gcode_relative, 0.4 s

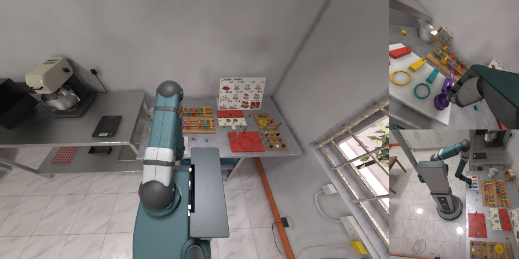R 42 -382 83, -1 -20 -98, -10 -97 20, 0, tips 15 38 124, 17 49 125, 6 44 68. Base. Head -90 53. Camera -58 99 922, 0 -60 -80, -100 0 0

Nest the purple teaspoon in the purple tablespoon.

G91 G1 X-8.5 Y-0.2 Z-7.9 A0.7 B-1.9 C-2.5 S0.0
